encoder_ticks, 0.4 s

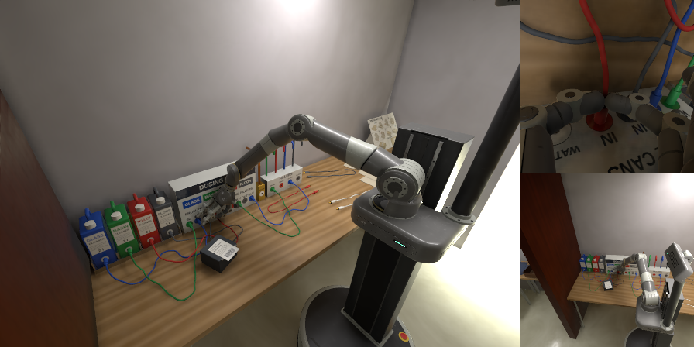R joints 78 69 19 69 2 33 -95, 443 -651 53, 43 -12 -89, 90 11 42, 0, tips 0 -15 161, 30 95 176, 0 8 162, -30 95 177. Torso joints 861. Base. Camera 816 268 841, -51 -71 -48, -81 59 -1
2934,2836,2263,2834,2067,2418,972,0,0,-15,161,30,95,176,0,8,162,-30,95,177,861,0,0,2048

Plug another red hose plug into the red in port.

2938,2838,2265,2820,2065,2409,967,0,0,5,146,30,94,176,0,-22,139,-30,95,177,861,0,0,2048
